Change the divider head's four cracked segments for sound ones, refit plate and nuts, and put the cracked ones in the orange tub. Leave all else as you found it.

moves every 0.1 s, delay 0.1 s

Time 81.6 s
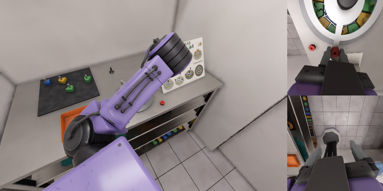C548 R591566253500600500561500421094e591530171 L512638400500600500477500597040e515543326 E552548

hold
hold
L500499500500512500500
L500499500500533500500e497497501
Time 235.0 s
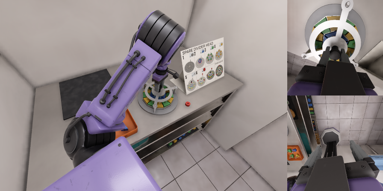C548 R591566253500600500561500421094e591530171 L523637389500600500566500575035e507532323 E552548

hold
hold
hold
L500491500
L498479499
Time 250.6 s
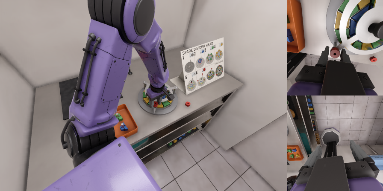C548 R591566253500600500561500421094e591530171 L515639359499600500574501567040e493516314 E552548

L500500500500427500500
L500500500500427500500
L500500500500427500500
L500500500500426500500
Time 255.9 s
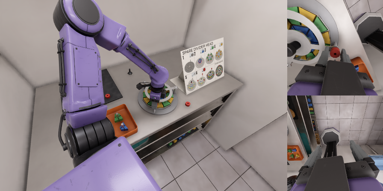C548 R591566253500600500561500421094e591530171 L515639359500600500493500400040e464522334 E552548

L500500500500426500500e533485479
L500500500500427500500
L500500500500427500500
L500500500500427500500
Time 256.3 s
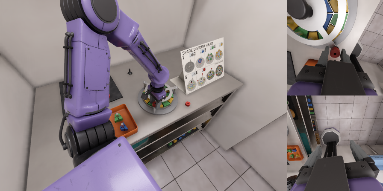C548 R591566253500600500561500421094e591530171 L515639359500600500571500430040e476517327 E552548

L500500500500426500500
L500499500500426500500
L500499501500426500500
L500500500500427500500
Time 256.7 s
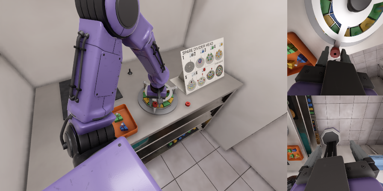C548 R591566253500600500561500421094e591530171 L515639359500600500600500509040e487516319 E552548

L500500500500427499500
L500500500500427499500e524503482
L500500500500426500500
L500500500500426500500
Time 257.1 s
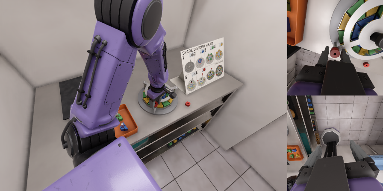C548 R591566253500600500561500421094e591530171 L515639359500600500558500581040e496517312 E552548

L500500500500427500500
L500500500500427500500
L500500500500427500500
L500500500500439500500
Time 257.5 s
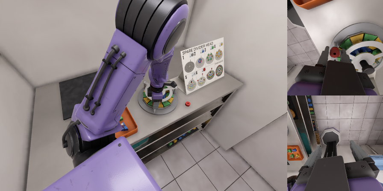C548 R591566253500600500561500421094e591530171 L515639359500600500477500597040e505520306 E552548

L500500500500462500500
L500500500500483500460
hold
hold
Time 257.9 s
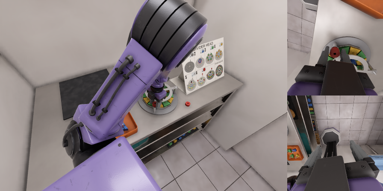C548 R591566253500600500561500421094e591530171 L515639359500600500437500578031e508521304 E552548

hold
L499500501500514500500
L499500501500536500500
L499500501500558500500
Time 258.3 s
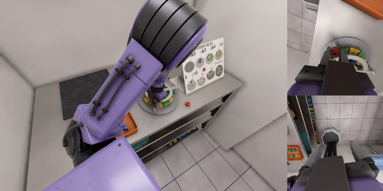C548 R591566253500600500561500421094e591530171 L515639359500600500442500582031e506521305 E552548

L499500501500570500500
L499500501500573500500
L499500501500574500500
L499500501500574500500
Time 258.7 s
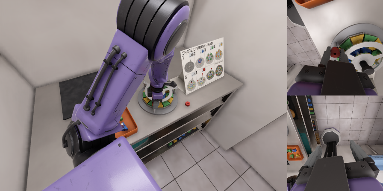C548 R591566253500600500561500421094e591530171 L515639359500600500516500599031e499518310 E552548

L500500501500574500500
L500500501500574499500e469495522
L500500501500574499500
L500500501500574499500
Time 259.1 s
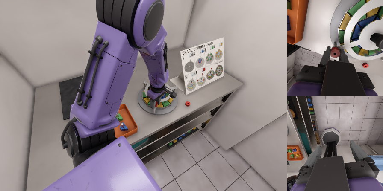C548 R591566253500600500561500421094e591530171 L515639359500600500586500552031e489516317 E552548

L499500501500574500500
L500500501500574500500
L500500501500574500500e465505523
L500500501499574500500
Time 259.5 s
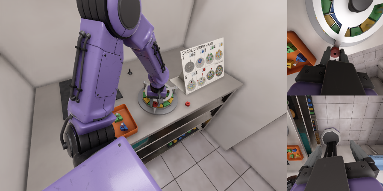C548 R591567253500600500561500421094e591530171 L515639359500600500595500468031e480517324 E552548

L500500501499574500500
L500500501499574500500
L500500500500574499500
L500500500500573499500
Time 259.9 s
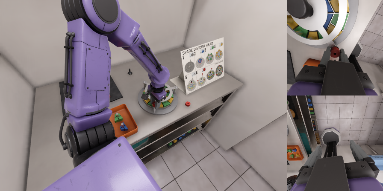C548 R591566253500600500561500421094e591530171 L515639359499600500537500407031e468520332 E552548

L500500500500573499500e462522524
L500500500500573500500
L500500500500574500500
L500500500499574500500e466531521
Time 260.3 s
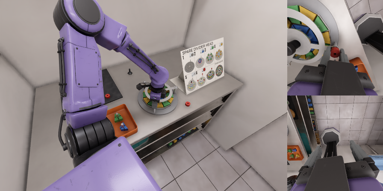C548 R591566253500600500561500421094e591530171 L515639359500600500464500407031e459525337 E552548

L500500500499574500500
L500500500499561500500
L500500500499538499500
hold
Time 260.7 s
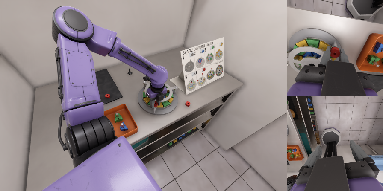C548 R591566253500600500561500421094e591530171 L515639359500600500405500470031e448536344 E552548

L500500500500504500500
hold
hold
L500500500500500500510
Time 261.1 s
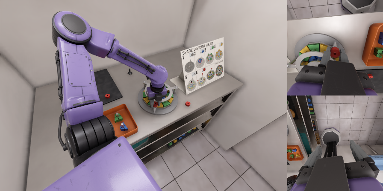C548 R591566253500600500561500421094e591530171 L515639359500600500403500478031e447537345 E552548

L500500500500500500509
hold
hold
L500500500500496500500
L500500500500476500500e507491496
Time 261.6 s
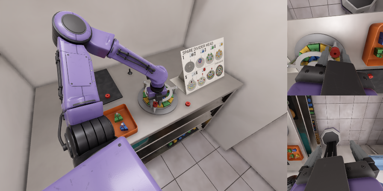C548 R591566253500600500561500421094e591530171 L515639359500600500403500478040e447537345 E552548

L499500500500453500500
L500500500500435500500
L500500500500428500500e530471482
L500499500500427500500
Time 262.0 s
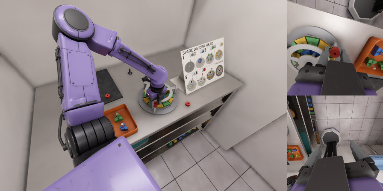C548 R591566253500600500561500421094e591530171 L515639359500600500427500432040e455529340 E552548

L500499500500426500500e532476480
L500499500500426500500
L500500500500426500500
L500500500500427500500
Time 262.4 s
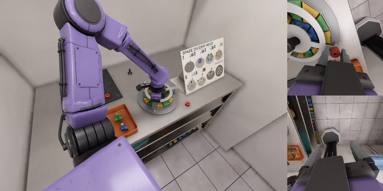C548 R591566253500600500561500421094e591530171 L515639359500600500494500400040e463523335 E552548

L500500500500427500500
L500499500500426500500
L500499500499426500500e530493480
L500500500499426500500
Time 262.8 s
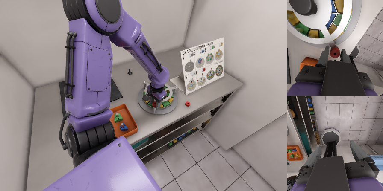C548 R591566253500600500561500421094e591530171 L515639359500600500579500438040e478517325 E552548

L500500500500427500500
L500500501500427500500
L500500500500427500500
L500500500500427500500
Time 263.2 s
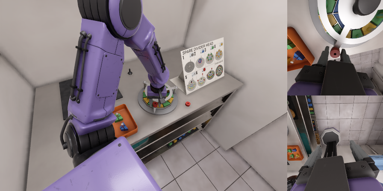C548 R591566253500600500561500421094e591530171 L515639359500600500598500519040e488516318 E552548

L500500500500427500500e526502482
L500500500500426500500
L500499500500426500500
L500500500500426500500
